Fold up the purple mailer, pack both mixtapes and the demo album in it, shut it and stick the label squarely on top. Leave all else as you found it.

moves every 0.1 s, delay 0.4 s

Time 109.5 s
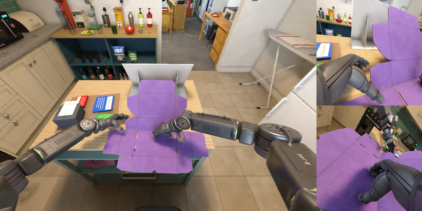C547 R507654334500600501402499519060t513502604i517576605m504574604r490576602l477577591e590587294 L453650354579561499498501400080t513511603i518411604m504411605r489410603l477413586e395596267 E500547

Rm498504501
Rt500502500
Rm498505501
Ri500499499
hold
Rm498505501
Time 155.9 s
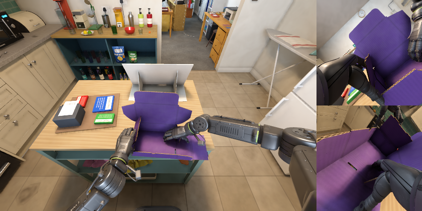C547 R525657330498600502400498507081t513478596i518602597m503603597r489603594l476598578e602583288 L472632317506582557493557418080t513513602i517412605m503410606r489410602l476412586e416620220 E500547

L503504502499509500500i504494497
Rt502500500 L505506502498515501500
Rt502499500 L507510502497521501500i503494497
L507514502496523501500t501496501
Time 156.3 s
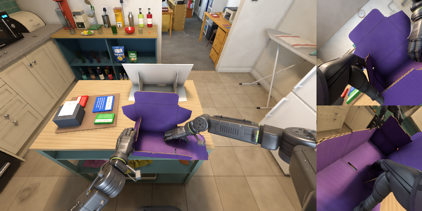C547 R525657330498600502400498507081t513478596i518602597m504603597r489603594l476598578e602583288 L472632317506582557492557418080t513511603i517412605m503410606r489410602l476412586e416620220 E500547

L507519502495522502500
L506523501494520503500
Rm502490504 L505525501493517503500
L503524500494514503500t499497501i502498499
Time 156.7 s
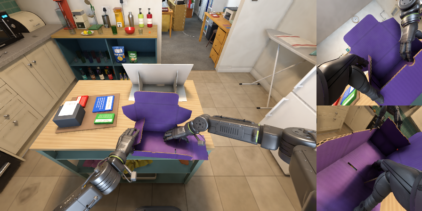C547 R525657330498600502400498507081t513477596i518602597m504602597r489603594l476598578e602583288 L474634318515583553477555420080t513510603i518409604m503410606r489410602l476412586e408617224 E500547

L499519498496515502500i501499499m501501500
Rt501500500 L496514496498518501500t498499501i498501501
L493509495500521500500i498502501m502503500
L492506496501523498500t499501500
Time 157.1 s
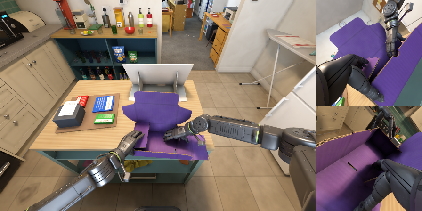C547 R525657330498600502400498507081t513477596i518602597m504602597r489603594l476598578e602583288 L476641318523587543459549424080t514509604i520408603m502409605r489410602l476412586e399610233 E500547

L492504497501524497500m501504500
L492504498501525497500t500502499i499501500r501503501
L492503499502523497500m500504501
Rt501501500 L492503499502520497500m500504501r501503501
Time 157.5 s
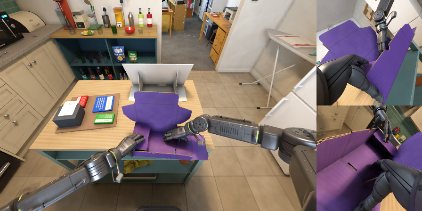C547 R525657330498600502400498506081t513477596i518602597m504602598r489603594l476598578e602583288 L475645316531588537443548433080t513508604i518410604m503408605r489408602l476412586e392603240 E500547

L494502498501515498500r501503501
L496502498500509499500t500501500r501503501
Rm502491504
Rt501500500 Lm500505501
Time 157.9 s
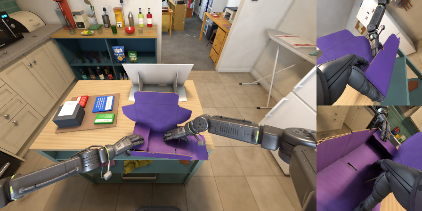C547 R525657330498600502400497506081t513476596i518602597m504602598r489603594l476598578e602583288 L474646315541586530430551450080t513509603i518411604m504409604r489409602l476412586e385591251 E500547

Rm501490504 Lr500503501
hold
Lm500505501r500503501
Lr500503501
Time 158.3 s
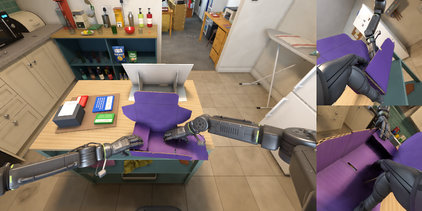C547 R525656330498600502400498507081t513478596i518602597m504602598r489603594l476598578e602583288 L472646315547584525426554460080t512511603i517411604m504409605r490409602l476412586e383585257 E500547

hold
hold
Lm500504501
hold
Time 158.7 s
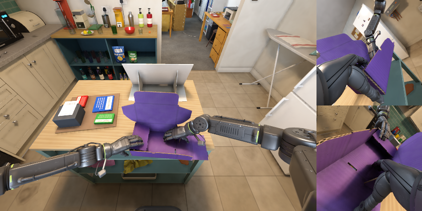C547 R525656330498600502400497506081t513477596i518602597m504602598r489603594l476598578e602583288 L472646315547585525425553460080t512511603i517411604m503410605r490410602l476412586e383585257 E500547

Rt501500501m501491504 Lr500503500
R502510498
hold
hold
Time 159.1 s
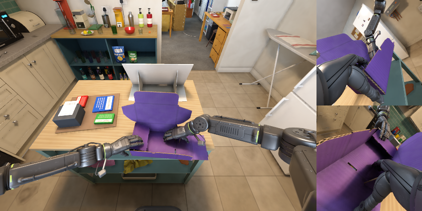C547 R525656330498600502400497506081t513477596i518602597m504602598r489603594l476598578e602583288 L472646315547585525425553460080t512511603i517411604m503411605r490410602l476412586e383585257 E500547

Lr500502501
Rt500501500 Lm501503501
Lr500501501
hold
Rt501501500
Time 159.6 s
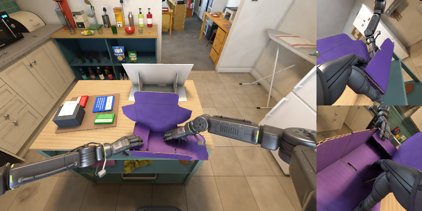C547 R525656330498600502400497506081t513476596i518602597m503602598r489603594l476598578e602583288 L472646315547585525425553460080t512511603i517411604m503411605r490411602l476412586e383585257 E500547

Lm500503500
hold
hold
Rm501492503 Lm500502500r500501500
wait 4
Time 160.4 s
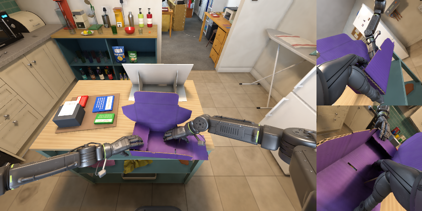C547 R525656330497600502400497506081t513477596i518602597m503602598r489603594l476598578e602583288 L472646315547585525425553460080t513511603i517411604m503411605r490410602l476412586e383585257 E500547

hold
Lr500501500
hold
hold
Lm500502500
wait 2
Rt502500501 Lr500501501
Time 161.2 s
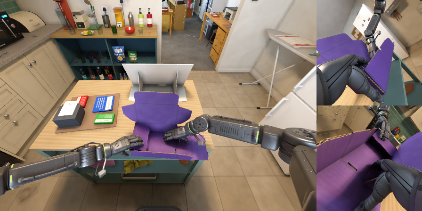C547 R525657330498600502400497506081t513477596i518602597m503602598r489603594l476598578e602583288 L472646315547585525425553460080t513511603i517411604m503411605r489410602l476412586e383585257 E500547

hold
Lm500502501
hold
Rt501501501
hold
Rt500501501
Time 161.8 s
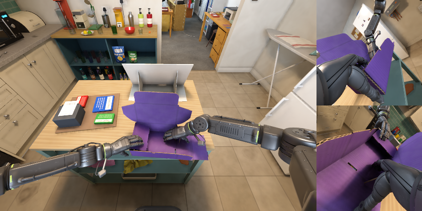C547 R525657330498600502400498506081t513476596i518602597m503602598r489603594l476598578e602583288 L472646315547585525425553460080t512511603i517411604m503410605r489410602l476412586e383585257 E500547

Rt499502501
Rt499502500
Rm502493503
Lm500503500r500501500
Rt501501501m502493504
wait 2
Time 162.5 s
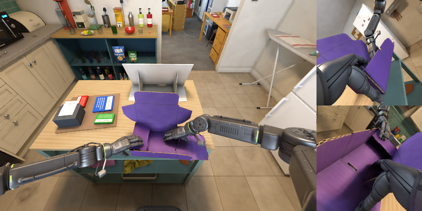C547 R525656330498600502400498506081t512476596i518602597m503602598r489603594l476598578e602583288 L472646315547585525425553460080t512511603i517411604m503410605r489410602l476412586e383585257 E500547

hold
Rt501502500
R502510498
hold
Rm501493503
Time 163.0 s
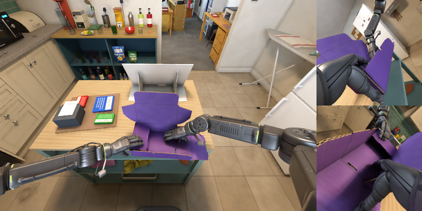C547 R525656330498600502400497507081t512477596i518602597m503602598r489603594l476598578e602583288 L472646315547585525425553460080t512511603i517411604m503410605r489410602l476412586e383585257 E500547

Rt501500500 Lm501502501
Rm501492503
Rt501499499 L500500501500501500500t500494501i500504501l500501501
Rm501492503 L501500501500504500500t500490501i500510501m500501500l500504502
L501500503500507500500t500491501i500509501
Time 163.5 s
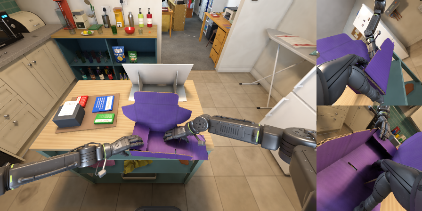C547 R525656330498600502400498506081t513479596i518602597m503603598r489603594l476598578e602583288 L472646315547585525425553460080t512511603i517411604m503411605r489410602l476412586e383585257 E500547

L501500504500513500500t500493501i500502501m499500500
L500500506500518500500t500494500r500499500
Rm502491504 L499500507499522500500t500495500
Rt502499500 L499501507499523501500t500496500l501504502
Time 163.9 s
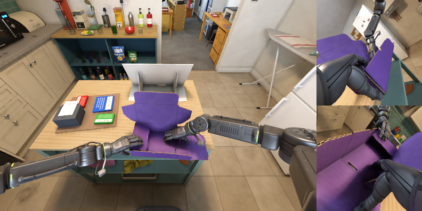C547 R525657330498600502400498506081t512478596i518602597m503603597r489603594l476598578e602583288 L472646315548584524425554462078t513504604i517416605m504411605r490410602l476414587e383584258 E500547

L498502506499521501500t500494500i500501500l501509504
L498504504499519501500t500492500l501514504
Rt502500500 L499506502500516502500t500492500r500501500
L499507502500514502500t500489500l500503501
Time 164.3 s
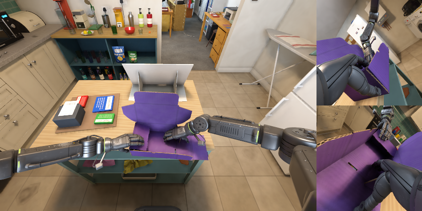C547 R525657330498600502400498506081t512478596i518602597m503603597r489603594l476598578e602583288 L472646316552584515419554477071t513497605i517415605m503411605r489409602l476416588e385579267 E500547

L499507502500510504500t500489499i500504501m500501500l500493498
L500507501499506507500t500488498i500505501m500502500r500501500
Rm501492503 L501506501499503509500i501508501m500503500l500498499
L502506500500501510500t499493499l500499500
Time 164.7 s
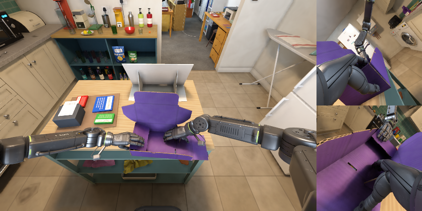C547 R525657330498600502400498506081t513477596i518602597m504602598r489603594l476598578e602583288 L472647317553585503416553495064t513490605i517415605m503411605r489410602l476426591e389577276 E500547

L502505500500500510500i501507501
Rt501501501 L502505500501500510500r500501500
L501505500501500510500l500498499
L501505500501500511500t499496500i500505501m500502500
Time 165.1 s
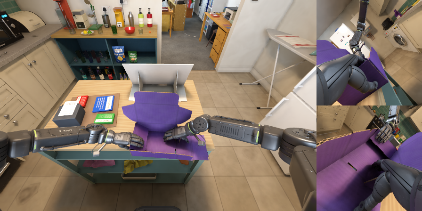C547 R525657330498600502400497506081t513477596i518602597m503602598r489603594l476598578e602583288 L471649318547588499412547501054t514482604i517417605m503413605r490411602l477420590e391575280 E500547

L501504500500500510500
Rm501493504 L500504501500500510500i500506501r500501500l500498499
L500503501500500509500t500496499m500502500l500498499
L499503501500500509500t501495499i500506500l500498499
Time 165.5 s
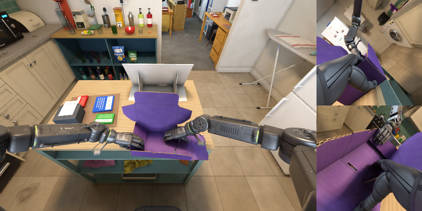C547 R525657330498600502400498506081t513477596i518602597m503602597r489603594l476598578e602583288 L470651318537593499407537502050t513479603i518419605m503413605r490412602l476418589e392572282 E500547

L499502501500500508500t501494499i500506500m500502500r500501500l500498499
L498502501500500508500t501494499i500506500m500502500l500498499
L498501500500500508500t501493499i500507500m500503500r500502500
L498501500500500507500t500493498i499508500m500504500
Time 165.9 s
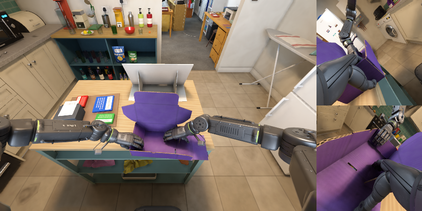C547 R525656330498600502400498506081t513477596i518602597m503602598r489603594l476598578e602583288 L470652318527596499404527502044t513476603i518422606m503416605r490413602l476416588e394567286 E500547

L499501500500500507500t500492498i499509500m500504500r500502500
L500501501500500508500t500492498i499509500m500504500r500502500
Rm502493503 L502501501501501509500t501491498i500509500m500504500r500502500l500501501
L503501501501502509500t501490497i500508499m500504500r500502500
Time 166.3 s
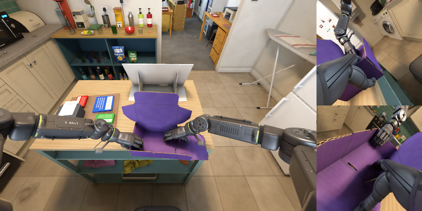C547 R525656330498600502400497506081t513477596i518602597m503602598r489603594l476598578e602583288 L469652318518598499402518502036t514471603i518426606m503419605r490414602l476414587e396563289 E500547

L502501501500502507500t501489496i500510499m500504500r500503500
Rt502501500 L502502501500501505500t501487496i500510499m500504500l500502501
Lt501485495i500511499r500503500
Lt501484494i500512499m500503500r500503500l500502501
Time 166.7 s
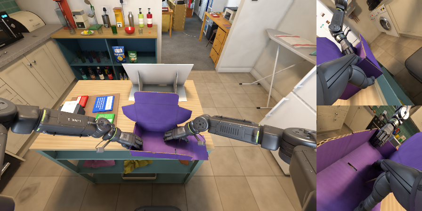C547 R525656330498600502400497506081t513477596i518602597m503602598r489603594l476598578e602583288 L468653318509600500400509502028t513468603i517430606m503424605r490417602l476414587e399558293 E500547

Lt501481492i500514498m500504499r500503500l500502501
Lt502480491i499515497r500504500l500502501
Lt502479490i499517497m500504499r500504500
L501502500t502478490r500504500l500502501
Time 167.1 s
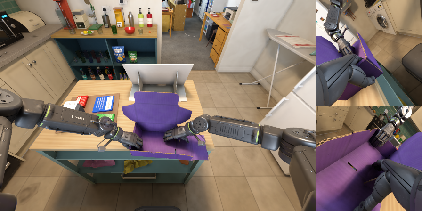C547 R525657330498600502400497506081t513477596i518602597m503602598r489603594l476598578e602583288 L469653318504600500400504503026t514468603i518431605m503427605r490419602l477417589e403554296 E500547

Lt502476489i500517497m500504500r500504500
Li500518497r500504500l500502501
Lt502475488r500504500l500502501
Rm502494503 Lt503474486i499519496m501505499r500505500
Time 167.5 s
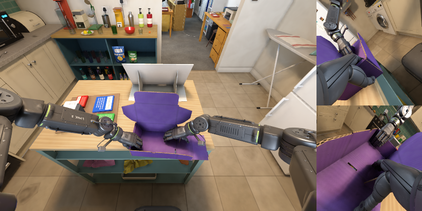C547 R525657330498600502400497506081t513477596i518602597m503602598r489603594l476598578e602583288 L469653318504600500400504503024t514467603i517432605m503430605r490424602l477420590e403554296 E500547

Rt501501501 Lt501483493i500512499m500503500r500502500
Lt500497499i500502500m500501500r500498500l500499500
Lt500501500i500499500m500499500r500497500l500498499
Lt500502500i500498500m500498500r500496500l500497499
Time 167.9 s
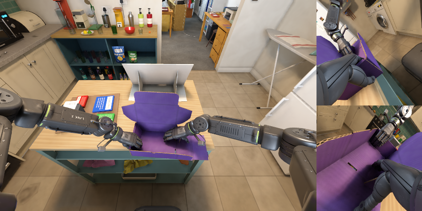C547 R525657330498600502400497506081t513477596i518602597m503602598r489603594l476598578e602583288 L468653318504600500400504503023t514467603i518432605m503430605r490429602l477422591e403554296 E500547

Lt500502500i500498500m500497500r500496500l500496498
Lr500498500l500497499
Lr500501500l499500500
Lr500503500l499501501
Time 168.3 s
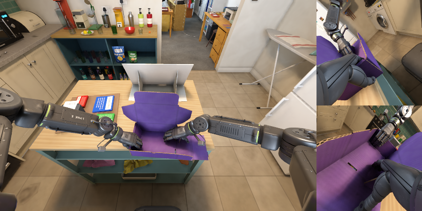C547 R525656330498600502400497506081t513477596i518602597m503602598r489603594l476598578e602583288 L469653318504600500400504503026t514469604i518431605m503430605r490428602l477422591e403554296 E500547

Lr500504500l500503501
L501501501500500501500t500499499r500505500l500504501
L502502501l500503501
Rm501494502 L502502501500500502500r500504500l500502500
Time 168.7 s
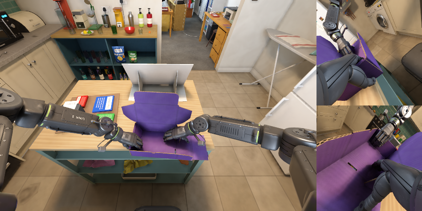C547 R525656330498600502400498506081t513477596i518602597m504602598r489603594l476598578e602583288 L469653318504600500400504503030t514471604i518429605m503427605r490426602l477421590e403554296 E500547

L502503501500500502500m500502500r500504500l500503500
L502503501500500502500t500498500m500503500l499501500
L502503501500500502500m500504500r500503500l499502499
Lt500497500i500502500m500505500r500503500l499501499
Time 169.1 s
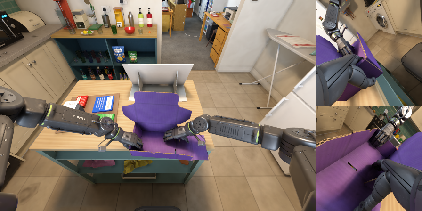C547 R525656330498600502400498507081t513477596i518602597m504602598r489603594l476598578e602583288 L469653318503600500400503504031t514471603i518429605m503427605r490430602l477427592e404554297 E500547

Rm501494503 Li500503500m500505500l499502499
Lt500496499i500504500l499499499
Lt500495499i500505500m500504500l500502499
Rm502494504
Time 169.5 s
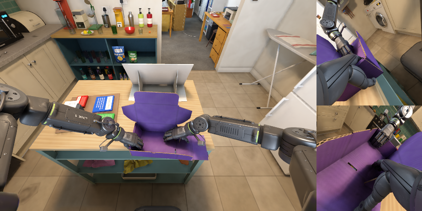C547 R525657330498600502400498506081t513477596i518602597m503602597r489603594l476598578e602583288 L469654318501600500400501504030t514472604i518429605m503430605r490432602l477432593e406554298 E500547

Li500504500m500504499
Rt502502500 Lt500494498i500504500m500504499
Lt500493498i500505500m500505499
hold
Li500505499
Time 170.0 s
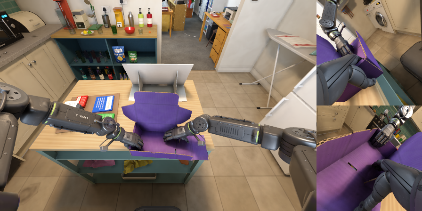C547 R525657330498600502400498506081t513477596i518602597m503602597r489603594l476598578e602583288 L469654318501600500400501504027t514473604i518433605m503432606r490433602l477434592e406553298 E500547

Rm501492503 Lt500492497i500505499m500505499r499500500
Rt502500500 Lt501491497i500506499
hold
Rm501491503 Lt501490497m500505499
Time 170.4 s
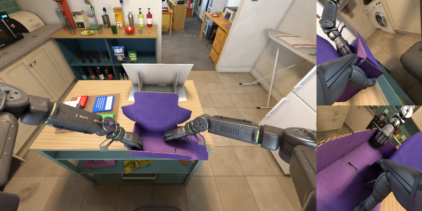C547 R525656330498600502400498506081t513479596i518602597m504604598r489603594l476598578e602583288 L469654318500600500400500504026t514473604i518434605m503433605r490433602l477435591e406553298 E500547

Li500506499
Lt500495498i500504500m500504499l500502500
Rt502501501 Lt501484494i499510499m500506499r500503499l500503500
Rm501491504 Lt503471486i499518497m500510498r501505499
Lt505463478i499524494m500513497r501506499
Lt505464479
Lt505465479m501511497r500505500l500502500
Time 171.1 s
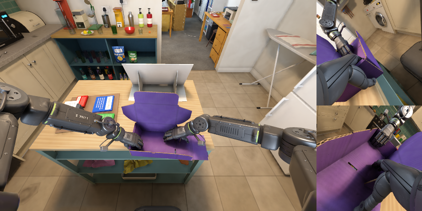C547 R525657330498600502400498506081t513478596i518602597m503603597r489603594l476598578e602583288 L469654318501600500400501504026t514473604i518434605m503433605r489433602l477435591e406553298 E500547

Lr500504500
Lr500504500
Lt504467479r500504499
Lm500505499r500504499
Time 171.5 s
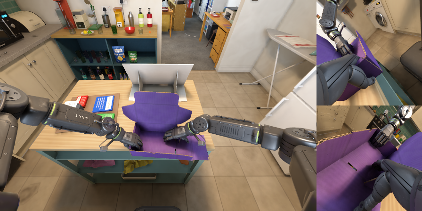C547 R525656330498600502400498506081t513477596i518602597m503602597r489603594l476598578e602583288 L469654318501600500400501504015t514468603i517441604m503439604r490438601l477437591e406553298 E500547

Rm501493504 L503499500m500504499
L503499500499499499500r500503500
L503498499499499498500
L502497499r500503500
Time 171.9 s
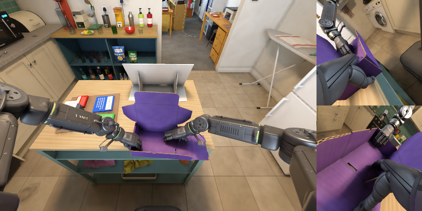C547 R525656330498600502400498506081t513477596i518602597m503601598r489603594l476598578e602583288 L469654318500600500400500504011t514467603i517443604m504442604r490442601l477439591e406553298 E500547

Rm501494503 L502497499500499497500
L501497499t505468479r500501500
L501496499499499497500
Rt501503501
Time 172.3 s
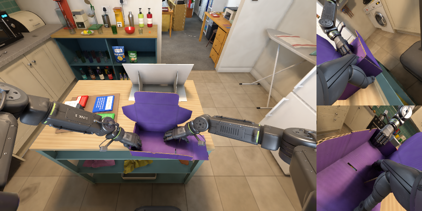C547 R525656330497600502400497506081t513477596i518602597m503602598r489603594l476598578e602583287 L469654318500600500400500504011t514467603i517444604m504443604r490443601l477439591e406553298 E500547

Lt505465477i500517494m500507498r500505498l500504500
hold
Ll500504500
Li500514495m500504499
